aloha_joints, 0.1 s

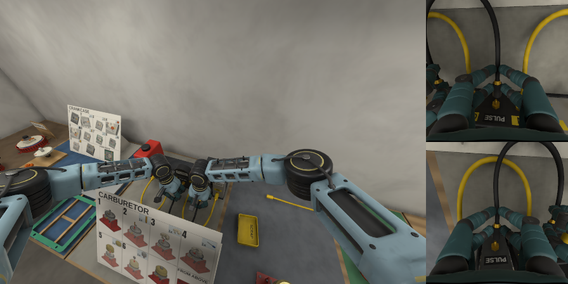R joints 80 2 -111 75 87 -62 1, 437 68 59, 1 9 -100, 26 96 9, 1, tips 19 -8 132, 19 9 132, -19 12 131, -19 -13 130. L joints 77 44 -105 95 80 -61 -55, 471 179 54, 3 -10 -99, 31 95 -9, 2, tips 19 10 132, 19 -8 132, -19 -12 130, -19 13 130. Torso joints 818. Base. Camera 139 3 676, 75 1 -66, 1 -100 0
[1.340, 0.775, -1.835, 1.655, 1.394, -1.070, -0.952, 0.02, 0.019, 0.010, 0.132, 0.019, -0.008, 0.132, -0.019, -0.012, 0.130, -0.019, 0.013, 0.130, 1.404, 0.027, -1.942, 1.313, 1.511, -1.078, 0.020, 0.01, 0.019, -0.008, 0.132, 0.019, 0.009, 0.132, -0.019, 0.012, 0.131, -0.019, -0.013, 0.130, 0.818, 0.000, 0.000, 0.000]

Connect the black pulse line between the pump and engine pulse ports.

[1.340, 0.771, -1.835, 1.658, 1.391, -1.071, -0.943, 0.00, 0.019, -0.030, 0.097, 0.019, 0.042, 0.072, -0.019, 0.037, 0.079, -0.019, -0.036, 0.079, 1.407, 0.034, -1.943, 1.321, 1.510, -1.077, 0.022, 0.00, 0.019, 0.033, 0.096, 0.019, -0.042, 0.072, -0.019, -0.038, 0.078, -0.019, 0.036, 0.079, 0.818, 0.000, 0.000, 0.000]
